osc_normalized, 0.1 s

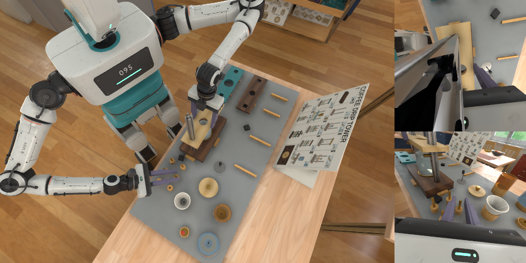R 435 -79 75, 38 81 -44, 91 -43 0, 26. L 355 155 188, 5 -15 -99, 94 34 0, 79. Base. Camera 668 -91 970, -34 22 -91, 64 77 -5

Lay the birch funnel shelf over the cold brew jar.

[0.000, 0.000, 0.000, 0.000, 0.000, 0.000, 0.59, 0.001, 0.000, -0.019, 0.000, 0.000, 0.000, -0.09, 0.000, 0.000, 0.000]
